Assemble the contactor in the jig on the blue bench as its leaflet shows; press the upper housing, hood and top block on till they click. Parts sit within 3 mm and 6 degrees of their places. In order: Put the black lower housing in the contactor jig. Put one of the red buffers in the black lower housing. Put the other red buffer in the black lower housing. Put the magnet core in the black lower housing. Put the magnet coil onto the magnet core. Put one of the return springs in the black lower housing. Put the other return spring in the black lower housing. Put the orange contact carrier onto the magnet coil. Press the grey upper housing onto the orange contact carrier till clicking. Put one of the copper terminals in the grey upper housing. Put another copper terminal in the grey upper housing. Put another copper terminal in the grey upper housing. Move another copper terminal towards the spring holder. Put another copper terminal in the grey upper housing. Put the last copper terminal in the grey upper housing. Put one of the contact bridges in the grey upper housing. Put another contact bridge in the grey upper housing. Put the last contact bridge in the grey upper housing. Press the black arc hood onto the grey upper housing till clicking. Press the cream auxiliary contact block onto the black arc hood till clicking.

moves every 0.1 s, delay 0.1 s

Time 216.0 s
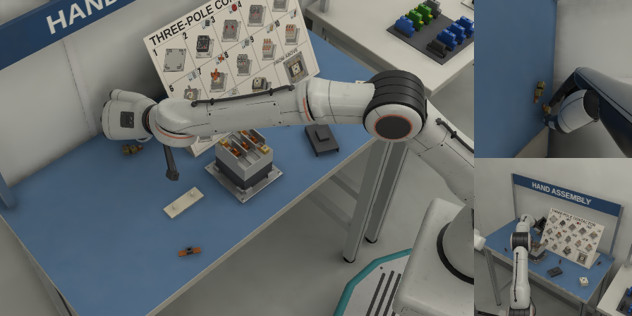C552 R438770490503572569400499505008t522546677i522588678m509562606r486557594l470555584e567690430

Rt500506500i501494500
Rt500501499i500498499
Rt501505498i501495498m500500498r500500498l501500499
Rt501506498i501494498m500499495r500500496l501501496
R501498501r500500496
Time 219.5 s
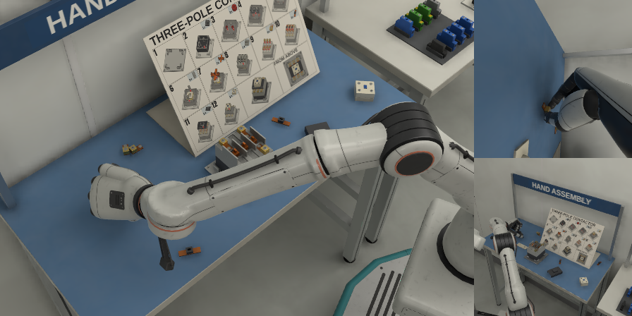C552 R439770439503572569400499505002t521550677i523583679m509562594r486559584l470558576e568688409

Rt500498500i500502500
Rt500498500i500503500
Rt500495500i499505500m500500502r500499501l500500501
Rt500496500m500501504r500498504l501498503
Ri499502500m500501506r500498507l501498504
Rm499501505r500499506l501498504
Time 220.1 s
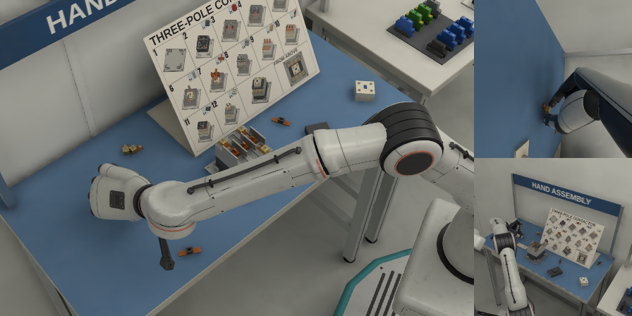C552 R439770439503572569400499505009t521545677i522588679m509563597r486558587l470556578e568688409

R501497500r500500503l500499503
R501490500m499500503r500500503l500500503
R501483500m500500503
R502480500l500500502
R502482500m500500502
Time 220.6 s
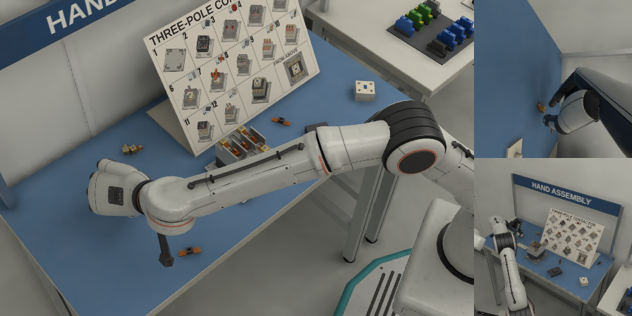C552 R439766439503572569400499505010t521545677i522588679m509563603r486557593l470555583e569688410

R501488501m500499502
hold
R501499501m500499502
hold
B501501500
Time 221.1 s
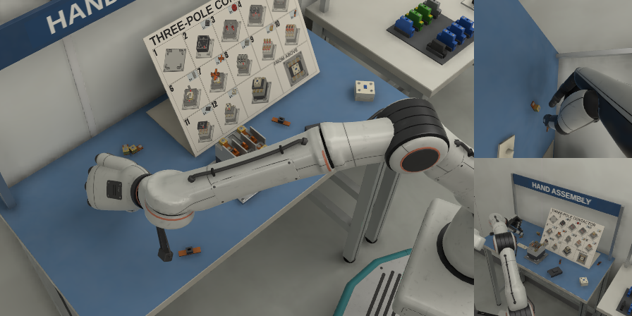C552 R439762439503572569400499505009t521545677i522588679m509562605r486557593l469555584e570687410

B505507500
B512519499
R500500499 B520532499
B527542499
B529546499
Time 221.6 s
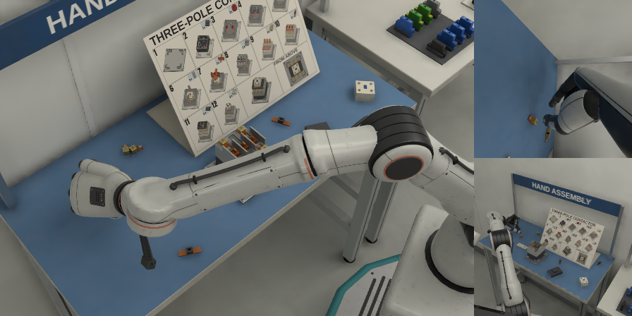C552 R429762433503572569400499505009t521545677i522588679m509562606r486557593l469555584e562686405

B528545499
B525539499
B519529499
B511516500
R503498502500500500500
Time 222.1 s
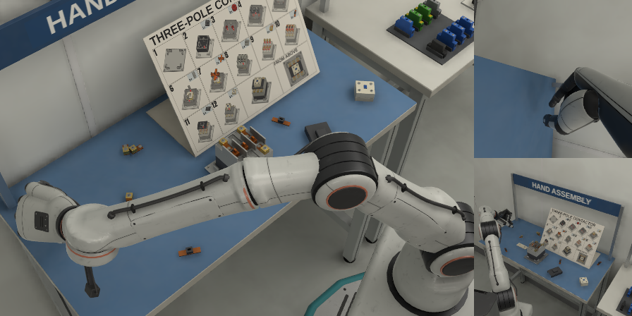C552 R408762421504572569400500506009t521545677i522588679m509562606r486557593l469555584e540686392

hold
hold
hold
hold
hold
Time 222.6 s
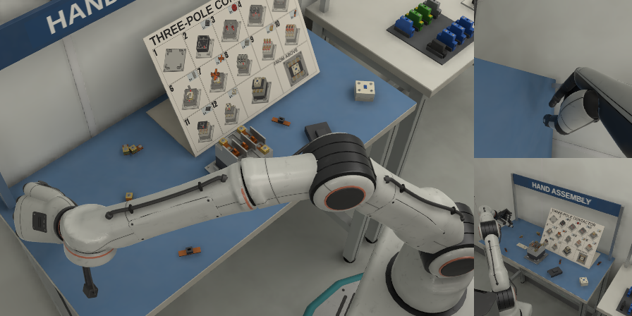C552 R408762421504572569400500505009t521545677i522588679m509562606r486557593l469555584e538687392

hold
Rt500499500i499503500
Rt500486503i499518503
Rt500465503i499539502
Rt500451500i498550499
Rt501456496i501539496
Rt500471495i501523495
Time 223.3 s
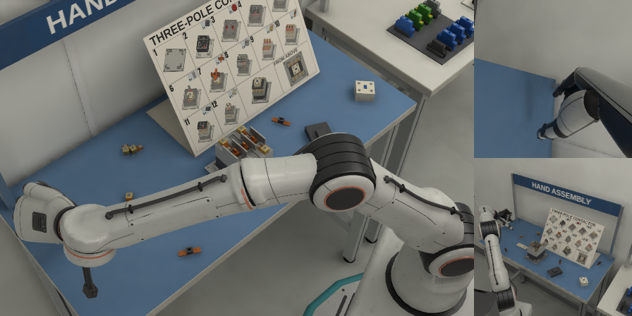C552 R408762421504572569400500505072t521504680i520634680m509562606r486557593l469555584e538687392

hold
hold
hold
R504496506498502500500t500505501i500499500
R508493514496505500500t500511502i500493501
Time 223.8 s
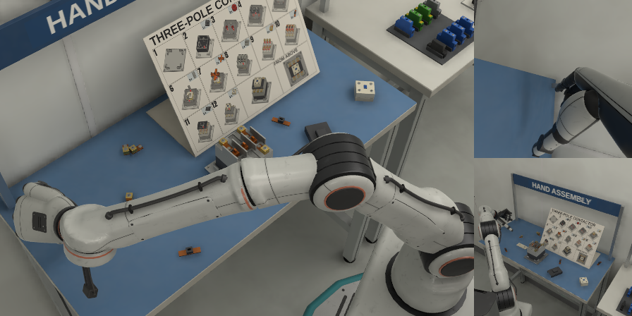C552 R408762421504572569400500506098t521485675i521645677m509562606r486557593l469555584e538687392

R514492527493510501500t500515501i500489500
R520495539489515502500t500513500i500493499
R525497547487518503500t500510500i500495498
R528497551486519504500t500511500i500494499
R529497553486520506500t500513500i500489500
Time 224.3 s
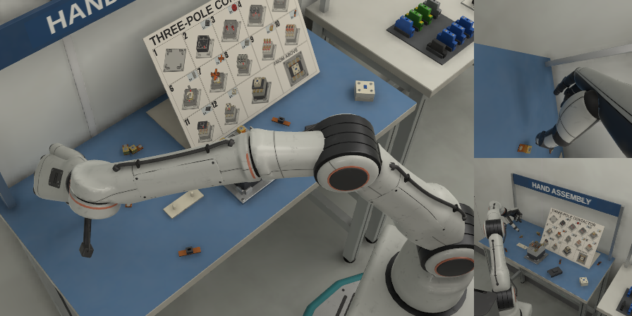C552 R418761439516584552405500530072t521503677i522631678m509562606r486557593l469555584e541683398

R529497553487520507500t500511500i500488500
R529499553487520507500t500510500i500488500
R529499552488519507500t501509496i500488494
R528502547490517507500t500509490i500488488
R524505539492515507500t501510484i502488480
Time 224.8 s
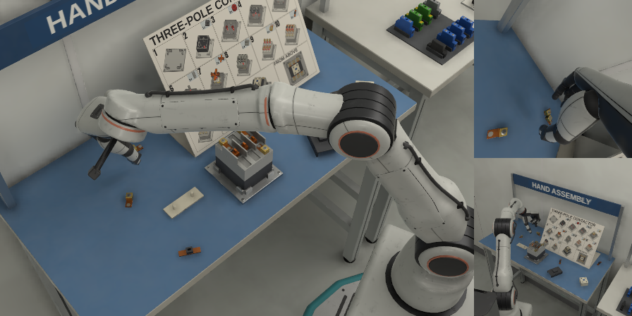C552 R433761467518596523422500562044t522521675i522611675m509562606r486557593l469555584e549678411

R515510525495510505500t500506486i502489484
R507511511499504502500t501503491i502490491
R502508502t501507493i501490498
Rt502512495i501495500
Ri501495500
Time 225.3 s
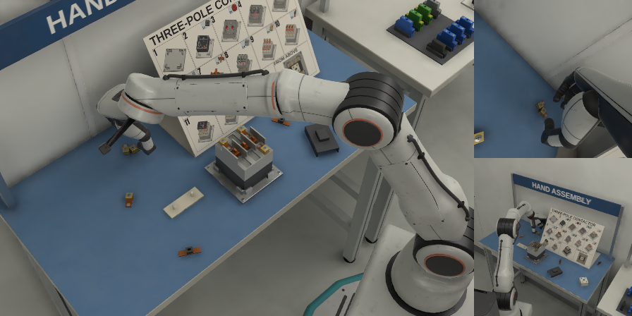C552 R438766475514598514430500572024t523533657i524594657m509562606r486557593l469555584e552677415

R501499500500500500500t501507499i500495500
Ri500496500
Rt500501500
Rt500501500
Rt500503500
Rt500502499i500496499m500500499l501501500
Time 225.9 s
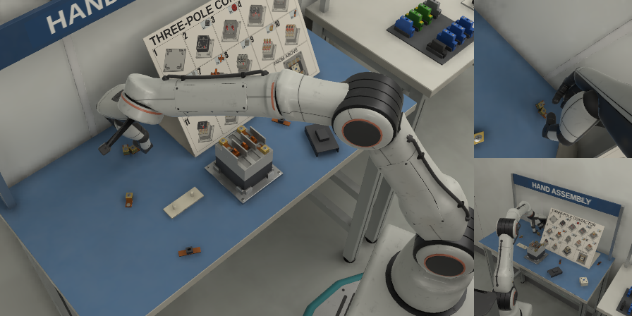C552 R438766475514598515430500572012t524542655i525589657m509562606r486557593l469555584e552677415

Rt500501500i500499500m500500499l501501501
R501499499500504500500t500501500m500501500
R499500499500510500500m500500501
R496501499500517500500
R495503498500524500500
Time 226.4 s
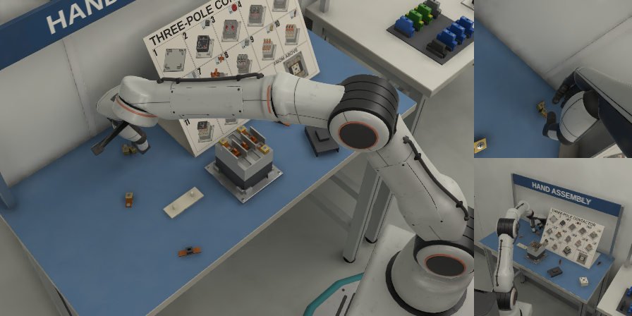C552 R438766475516598513438500578009t524545655i525589657m509562605r486557593l470556585e550679415

R495505497500527500500
R495506497501527499500
R495508499501523499500
R496511498500516499500
R499512500500508499500
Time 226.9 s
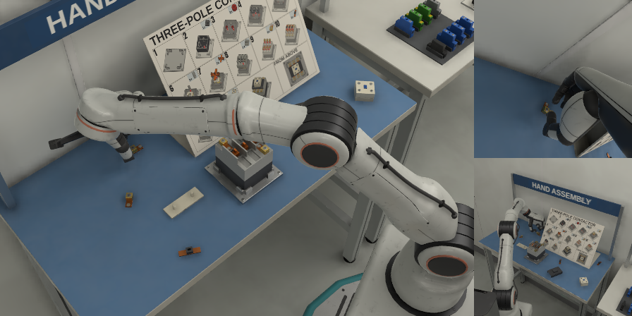C552 R435770473519598505479499598009t524545655i525589657m509562606r486557593l470556585e536691415

R500511500
R500507500
hold
hold
Rt500502500i500498500
Rt500505500i500495500
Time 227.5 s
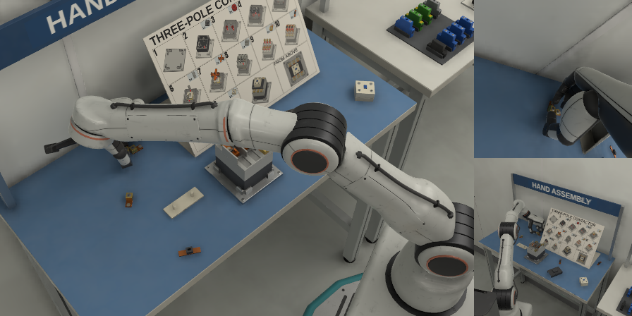C552 R434774473520598504483500599009t524545655i525589657m509562606r486557593l470556585e532695415

hold
Rt500504500i501494500
Rt500503500i501494500
Ri501494500
Rt500498500i500499499
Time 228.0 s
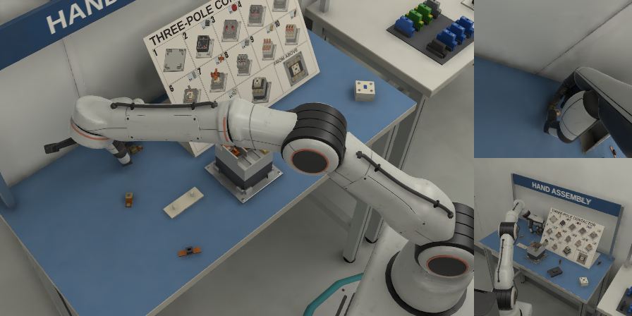C552 R434774473520598504483500599000t524550655i526582658m509561606r486557593l470556585e532695415

Rt501502498i501496497m500500499r499500499l500500499
Rt501507496i501493495m500500496r499500496l500500496
Rt502511495i502490495m500499495l501500496
Rt501510496m500500495r500500496l501501496
Rt501511495i502490495m500500495r500500496l501501496
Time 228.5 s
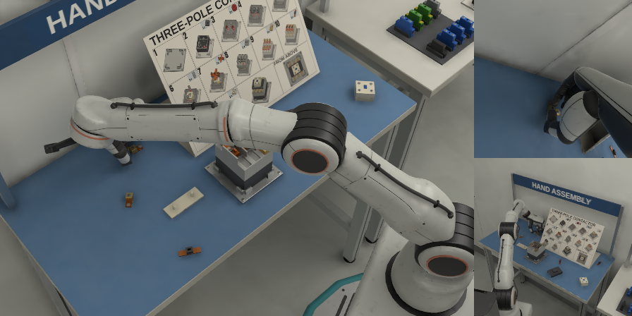C552 R434774473520598504483500599000t525550654i526580656m509561601r486557590l470556581e532695415

R501497501m500500495r500501496
R501493500m500500496r500501496l500501497
R502488500m500500496r500501496l500501497
R502486500m500500496r500501496l500501497
R501486500m500500496r500501496l500501497
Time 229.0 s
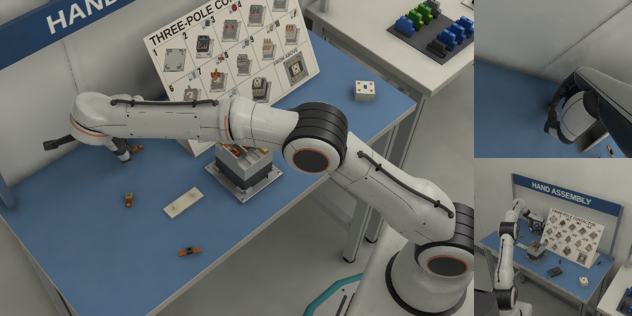C552 R434771473520598504483500599000t524551654i527580656m509561594r486558584l469558576e533695415

R501491500t502511495i501490495m500501496l500501497
Rr500502498
hold
Rm500502499r499502499
hold
R505496497500496500500
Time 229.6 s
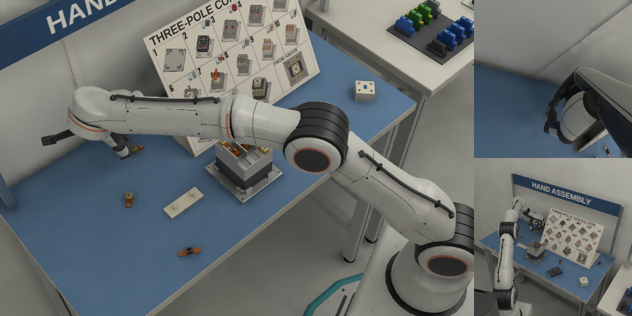C552 R434768473520598504483500599000t524550654i526580657m509563590r486560580l469559573e533694415

R510492493500491500500
R517489487500485500500
R523491482500480500500
R527493478500476501500
R531496474499473501500
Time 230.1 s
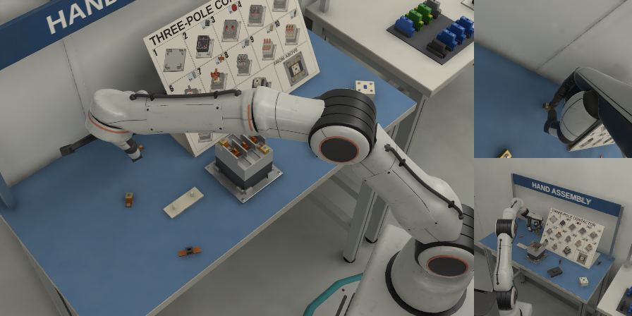C552 R441765468519598508462500593000t524550654i526580657m509564589r486560580l469559573e545682412

R531501475499474500500
R522512484499482500500
R511521493499491500500
R504523498499497500500
R502516499
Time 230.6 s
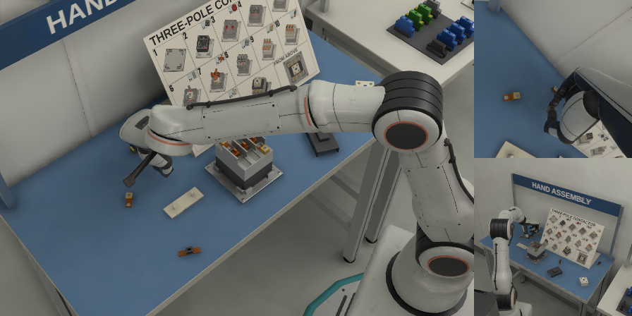C552 R453771458515598515430500572000t524550654i526580657m509564589r486560580l469559573e564670407

R501507500
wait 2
Rt501507497i501493497
Rt500502499i500498499
Rt500499500i500501500
Rt500498500i500502500
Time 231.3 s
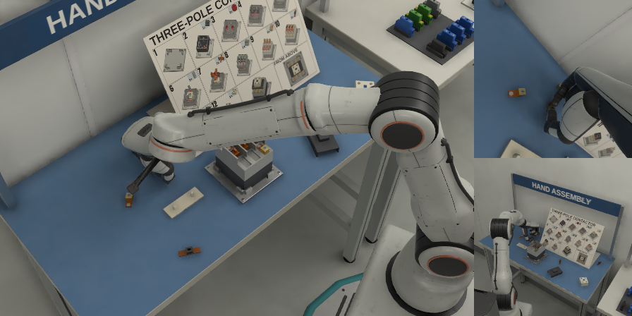C552 R453774458514598514430500572000t524550654i526580657m509564589r486560580l469559573e563670408

Rt500497500i500503500
Rt500497500i499503500
Rt500495500i499507500m500499504r500499502l500499502
Rt500497500m500499508r501496505l500500504
Rm500499508r500498508l500499506
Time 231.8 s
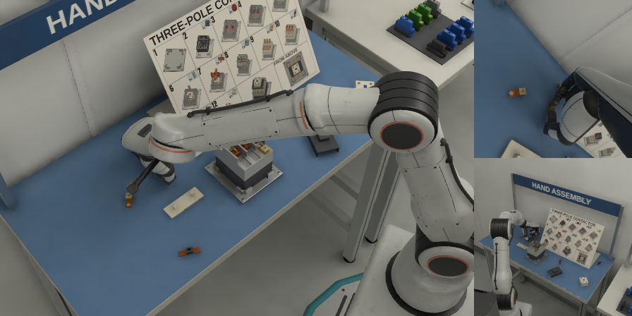C552 R453774458515598514430500572006t524547654i525584657m509564590r486560580l469559573e563670408

Rm500500509r500499505l502496506
R501497500m500499508r500500504l501497506
R502489500m500500503r500500503l501498504
R502482501m500500503r500500503
R504480503m500500503r500500503l501500503
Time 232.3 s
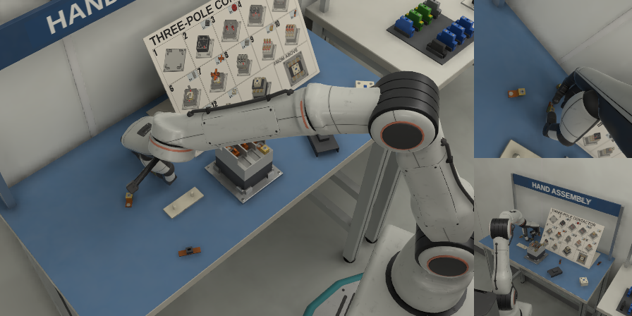C552 R453772458515598515430500572010t524544654i525589657m509562603r486557589l469555582e564670408

R505484504m500500503r500500503
R504491503r500500503
hold
hold
R497495505
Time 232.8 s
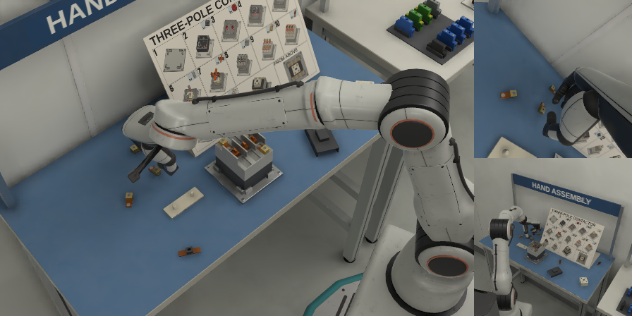C552 R454766459515598514430500572010t524545654i525589657m509562605r486557593l470555585e567668407

R491492511500501501500
R482492521499503501500
R474495530498505502500
R473497532497508503500
R477500528497510504500
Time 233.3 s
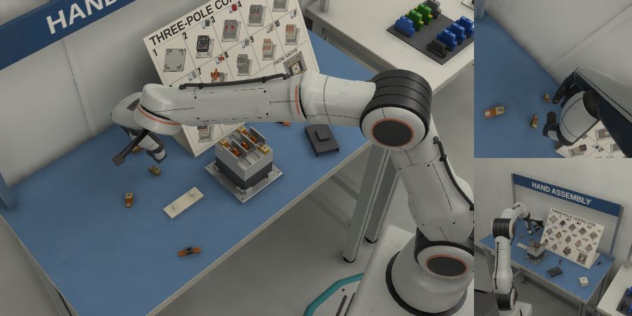C552 R446763468514598512433500575010t524545654i525589657m509562605r486557593l470555585e559672411

R487505516499507504500
R496511505
R501508500
hold
hold
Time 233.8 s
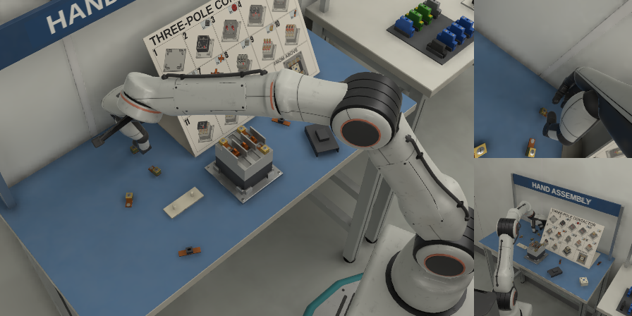C552 R439767475511599508441500581010t524545654i525589657m509562605r486557593l470555585e551678415

hold
hold
hold
R499505498
R497510497
R498514497
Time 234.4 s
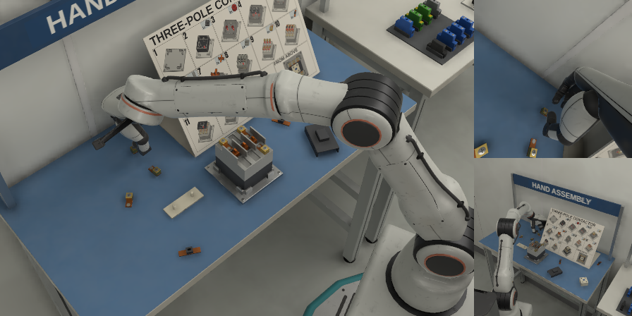C552 R439768475511599508441500581010t524545654i525589657m509562605r486557593l470555585e551678415

R499513498
R501512499
R501510500
hold
R501501500
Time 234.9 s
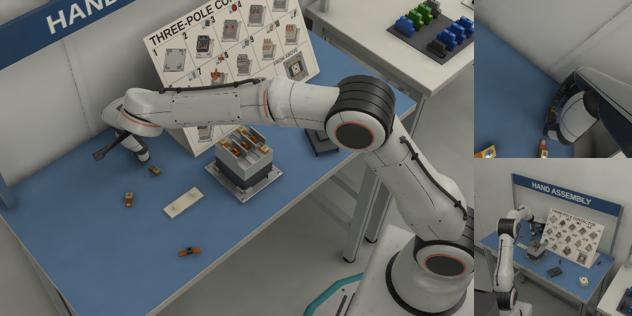C552 R438775474511599508441500581010t524545654i525589657m509562605r486557593l470555585e549679415

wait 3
Rt500503500i500497500
Rt500505500i500495500
hold
Rt500503500i500495500
Rt500502500i500495500
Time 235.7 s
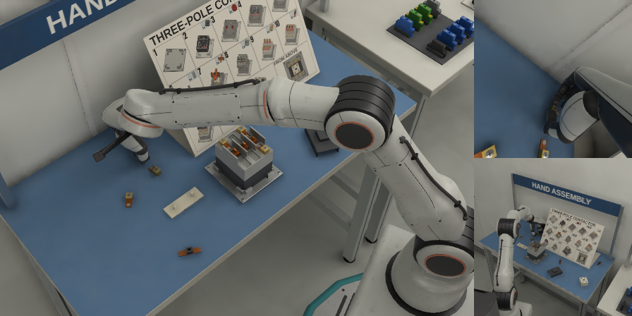C552 R438775474511599508441500581003t524549654i525585657m509562605r486557593l470555585e549679415

Rt500502500i501495500
Rt500498500i500499499
Rt501502498i501497497m500500499r500500499l500500498
Rt501506497i501494496m500499495r500500496l501500496
Rt501508496i501492496
